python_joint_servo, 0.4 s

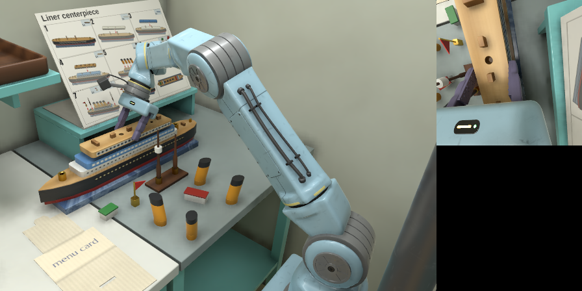R joints -9 41 -31 75 21 103 29, 649 24 116, 2 57 -82, 100 -3 0, 55. Torso joints 334. Camera -53 577 571, 50 -71 -49, -79 -61 6
arm.servo_j([-0.155, 0.711, -0.541, 1.310, 0.373, 1.791, 0.510])
arm.gripper.move(0.055)
torso.move(0.334)

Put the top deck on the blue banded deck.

arm.servo_j([-0.155, 0.718, -0.540, 1.322, 0.385, 1.775, 0.505])
arm.gripper.move(0.046)
